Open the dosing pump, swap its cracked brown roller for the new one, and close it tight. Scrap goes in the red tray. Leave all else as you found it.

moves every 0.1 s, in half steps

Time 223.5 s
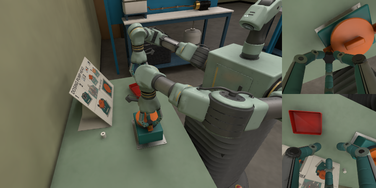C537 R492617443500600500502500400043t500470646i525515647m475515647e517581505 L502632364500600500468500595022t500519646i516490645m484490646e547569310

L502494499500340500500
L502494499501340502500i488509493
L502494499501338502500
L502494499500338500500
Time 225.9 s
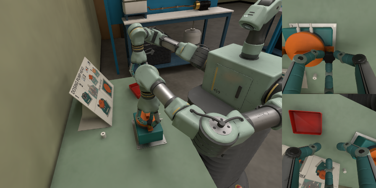C537 R492617443500600500502500400043t500470646i525515647m475515647e517581505 L502632364500600500566500424025t500521646i518490646m483490646e544588310

Lt500503500i502499500m498499500
Lt500503500i503499500m497499500
Lt500503500i503499500
Li502499500m497498500
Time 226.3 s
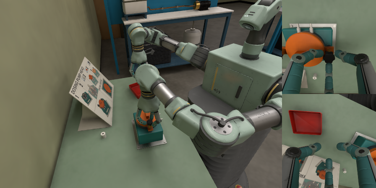C537 R492617443500600500502500400043t500470646i525515647m475515647e517581505 L502632364500600500566500424031t500524646i521489646m480488646e544587310

Lt500502500i502498500m497498500
Lt500502500
Lm498499500
L502498499500530500500
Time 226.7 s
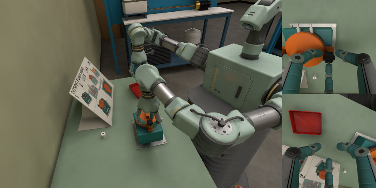C537 R492617443500600500502500400043t500470646i525515647m475515647e517581505 L502632364500600500565500424036t500526646i523487646m477487646e544587310

L502498499498576501500i501499501e500490503
L503498498498618501500
L504498499500644500500
L504498499500654500500
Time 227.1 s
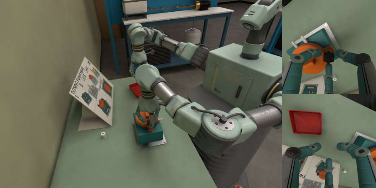C537 R492617443500600500502500400043t500470646i525515647m475515647e517581505 L502632364500600500510500400038t500526646i524486647m477487646e545585309

L504498499500658500500
L504498499500660500500
L504496499500660500500
L502496499500660500500
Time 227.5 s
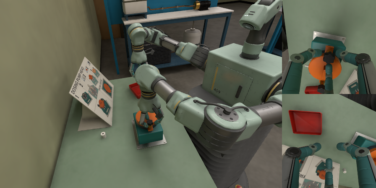C537 R492617443500600500502500400043t500470646i525515647m475515647e517581505 L502632364500600500430500428038t500526646i524486647m477487646e546579309

L502496499500660500500e504476505
L502498499500660500500
L504498499500660500500
L504498499500660500500
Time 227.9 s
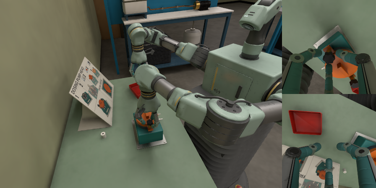C537 R492617443500600500502500400043t500470646i525515647m475515647e517581505 L502632364500600500400500507038t500526646i524486647m477487646e546575309

L504496499500662500500
L503498500500662500500
L503498500500660500500
L502498499500660500500
